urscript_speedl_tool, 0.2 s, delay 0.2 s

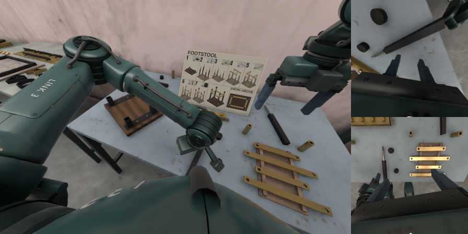R 291 213 244, 0 100 0, 98 0 -17, 110. L 59 407 229, -3 96 29, -95 6 -31, 46. Base. Head 10 46. Camera 484, 0 72 70, 100 0 0

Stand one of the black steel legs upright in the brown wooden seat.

speedl(in_tool([0.000, 0.000, 0.000, 0.00, 0.00, 0.00]), a=5) # right
rq_move(0) # right
speedl(in_tool([0.052, -0.011, 0.018, 0.39, -0.31, 1.27]), a=5) # left
rq_move(148) # left
set_base([0.000, 0.000, 0.00])
set_head([0.00, 0.00])
